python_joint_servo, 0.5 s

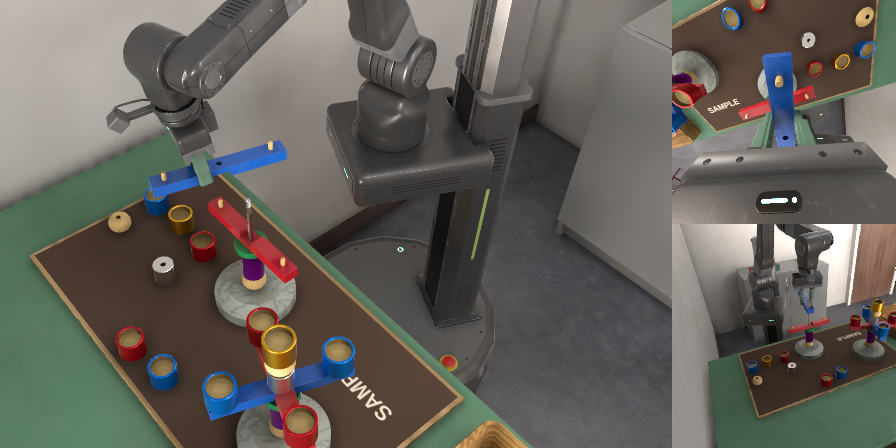R joints -39 32 71 4 85 27, 476 275 329, -15 -3 -99, 20 -98 0, 27. Torso joints 489. Base. Camera 516 1183 1147, -19 -66 -73, -97 26 2
arm.servo_j([-0.685, 0.556, 1.231, 0.069, 1.489, 0.477])
arm.gripper.move(0.027)
torso.move(0.489)
base.move(0.000, 0.000, 0.000)

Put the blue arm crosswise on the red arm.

arm.servo_j([-0.792, 0.576, 1.360, 0.048, 1.354, 0.313])
arm.gripper.move(0.000)
